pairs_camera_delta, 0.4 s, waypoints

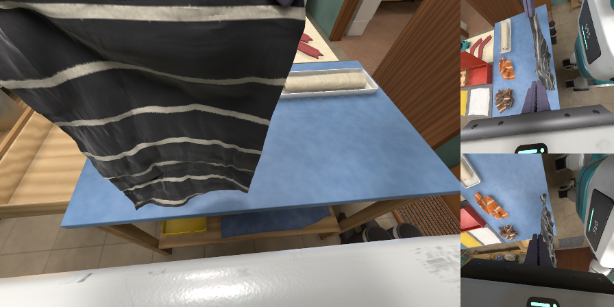R 42 -129 138, -44 37 82, -33 78 -53, 2. L -192 -109 125, 43 28 86, 13 92 -36, 2. Base. Head -5 56. Camera 1252, 0 -56 -83

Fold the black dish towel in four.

R: position x=+0 y=+0 z=+0 rotation rx=+0.1 ry=+0.0 rz=-0.1 grip=-1 | L: position x=+0 y=+0 z=+0 grip=+3 | base forward=+0 left=+0 turn_left=+0.0
